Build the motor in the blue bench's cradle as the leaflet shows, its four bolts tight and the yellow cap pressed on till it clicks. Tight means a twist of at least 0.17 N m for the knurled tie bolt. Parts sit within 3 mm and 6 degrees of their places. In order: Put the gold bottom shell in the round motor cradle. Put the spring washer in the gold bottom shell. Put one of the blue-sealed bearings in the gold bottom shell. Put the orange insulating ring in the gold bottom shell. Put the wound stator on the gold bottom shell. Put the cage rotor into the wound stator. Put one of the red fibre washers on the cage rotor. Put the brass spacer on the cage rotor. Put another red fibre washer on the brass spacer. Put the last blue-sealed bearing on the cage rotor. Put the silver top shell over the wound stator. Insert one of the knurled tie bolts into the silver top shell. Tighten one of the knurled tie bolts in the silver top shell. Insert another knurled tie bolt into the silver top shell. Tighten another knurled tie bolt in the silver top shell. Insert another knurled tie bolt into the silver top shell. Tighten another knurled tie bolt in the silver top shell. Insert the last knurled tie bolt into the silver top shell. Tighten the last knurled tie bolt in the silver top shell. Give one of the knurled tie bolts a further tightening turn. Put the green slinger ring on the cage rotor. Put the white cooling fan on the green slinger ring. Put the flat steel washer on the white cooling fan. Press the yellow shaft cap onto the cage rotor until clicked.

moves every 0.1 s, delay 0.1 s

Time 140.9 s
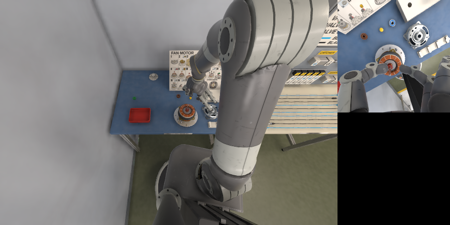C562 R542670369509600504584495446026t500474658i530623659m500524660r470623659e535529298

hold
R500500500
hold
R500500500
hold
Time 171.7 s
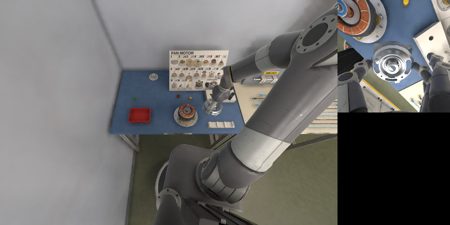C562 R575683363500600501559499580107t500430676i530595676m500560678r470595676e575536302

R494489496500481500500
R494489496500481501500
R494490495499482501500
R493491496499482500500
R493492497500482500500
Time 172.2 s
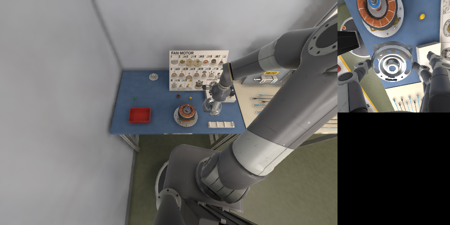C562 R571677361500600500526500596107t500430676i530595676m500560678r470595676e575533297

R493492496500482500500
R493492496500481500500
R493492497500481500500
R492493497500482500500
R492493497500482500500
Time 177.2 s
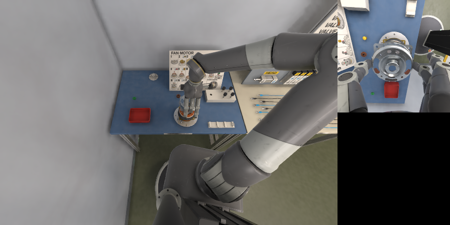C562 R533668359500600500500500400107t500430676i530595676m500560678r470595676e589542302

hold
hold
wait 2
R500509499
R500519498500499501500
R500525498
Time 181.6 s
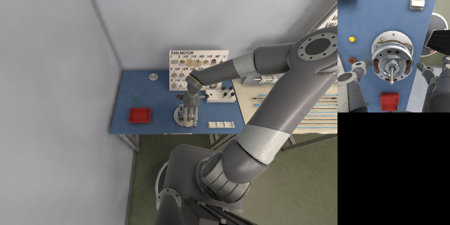C562 R533690358499600499502499400128t500423676i530623658m500574678r470623659e590552315

R500471500r500501499
R500466500e503485478
R501470500r500501500e503488481
R501479500
R500490500
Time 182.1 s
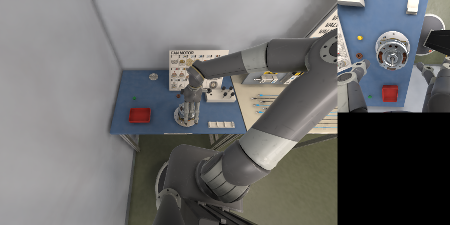C562 R533677358499600499502499400127t500423676i530625657m500574678r470624657e590545306

R499497500
hold
hold
hold
R510499505500504500500t500508500m500492500
R521497511500508500500t500512500m500488500
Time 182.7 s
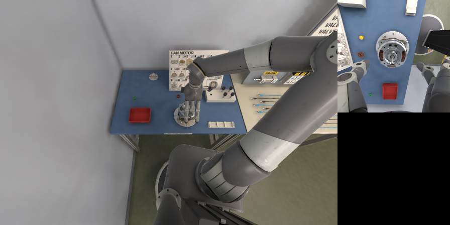C562 R533673358499600499502499400127t500423676i530625657m500574678r470625657e590544304

R531497515500511500500t500511500m500488500
R538498519500513500500t500508500m500488500
R542499521501513500500t500505500m500488500
R544500522501512499500t500505500m500488500
R544501522500512499500t500507500m500488500
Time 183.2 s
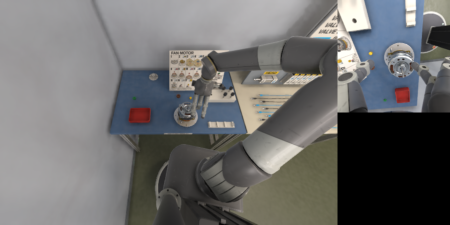C562 R548672366498600499483499401100t500435676i530625657m500559678r470625657e596545300

R544501522500512499500t500509500m500488500
R544502522500512499500t500510500m500488500e514511501
R544503522500511499500t500509500m500488500
R544504522501511499500t500509500m500488500
R544505522501512499500t500511500m500490500
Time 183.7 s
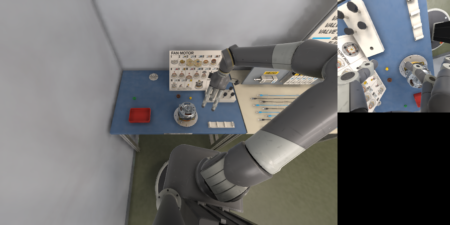C562 R574673379499600499460499409069t500446676i530625657m500539678r470625657e603551301

R543506521501512499500t500512500m500495500
R543508522501512499500t500512500m500497500
R540512521500513499500t500512500m500498500
R535514518500513499500t500501500
R525514513501509499500t500505499i500498502m500490498r500498502
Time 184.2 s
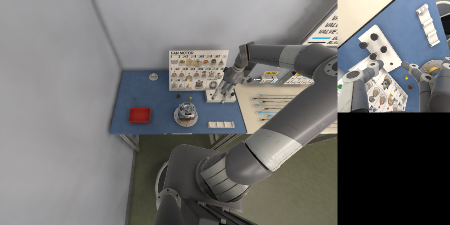C562 R598677391499600499439499421044t500462676i530625657m500529678r470625657e608560306

R515512507501505499500t500504500i500499500m500499500r500499500
R506507503501502499500t500505500m500502500
Rt500505500i500501499r500501499
Ri500503497r500503497
Ri500503497r500503497
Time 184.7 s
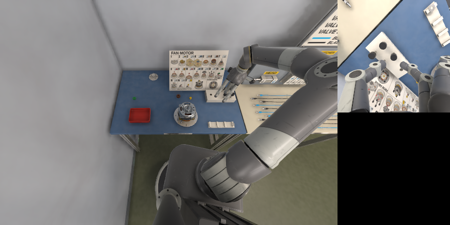C562 R606682395500600500432500427037t500467676i530620661m500528678r470620661e610565309

Ri500505496r500505496
R500500500i500503497r500503497
hold
Ri500505496r500505496
Ri500503497r500503497
hold
R500502500i500505496r500505496
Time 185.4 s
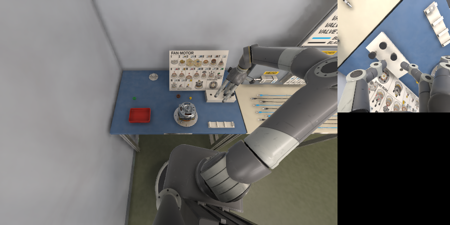C562 R606682395500600500432500427036t500469676i530620661m500529678r470620661e610565309

R499511500i500505496r500505496
R499521500e506513505
R499525500i500503497r500503497
R500524500
R499519500
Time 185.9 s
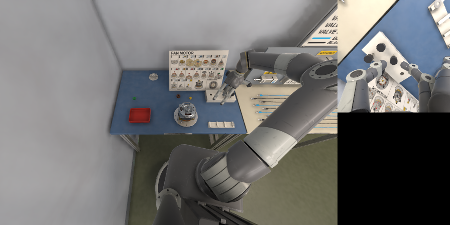C562 R606691395500600500432500427036t500469676i530624658m500529678r470624658e611570311

R499512500
R500506499500501500500
hold
hold
hold
hold
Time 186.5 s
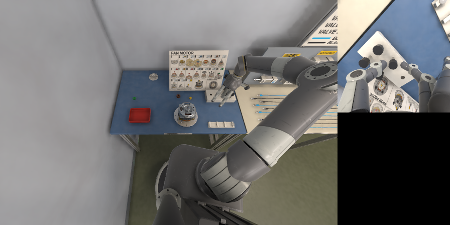C562 R605696395500600500431500427036t500469676i530625657m500529678r470625657e612573313

Rt500505500m500495500
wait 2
Rt500505500m500495500
Rt500505500
Rt500502499m500497499
Rt500508497i500495504m500487495r500495504
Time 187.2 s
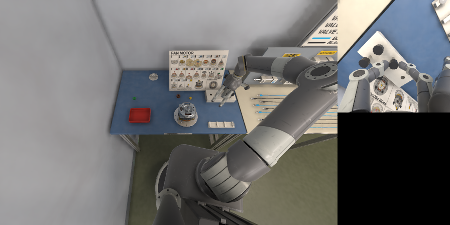C562 R605696395500600500431500427023t500476676i530625657m500522678r470625657e612573313

Rt500514495i500493506m500477491r500493506
Rt500517493i500492506m500475489r500492506
Rt500517494i500492506m500475490r500492506
Ri500492506m500477490r500492506
Rt500516494i500492505r500492505
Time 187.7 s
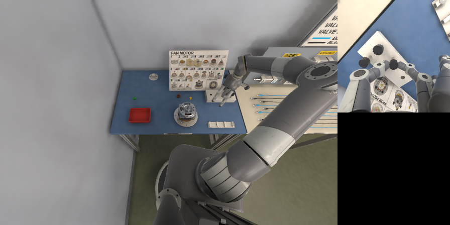C562 R605696395500600500431500427018t500478675i530616664m500519677r470616664e612573313

Rt500515495i500492505m500478491r500492505
Rt500514495i500492505r500492505
Ri500492505m500479492r500492505
R500493500t500513495i500492505m500480492r500492505
R500481500i500492504r500492504
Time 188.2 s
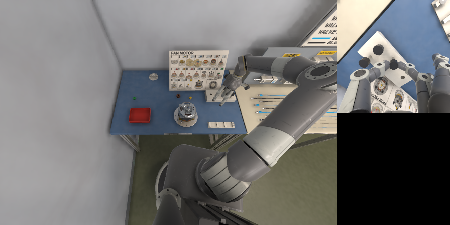C562 R605696395500600500431500427018t500478675i530604672m500519677r470604672e612573313

R496469499500503500500t500512496m500481493
R490461496500509500500i500496502r500496502
R480461492500517500500m500482493
R469468488499524500500i500498501r500498501e484472488
R462477485499527500500
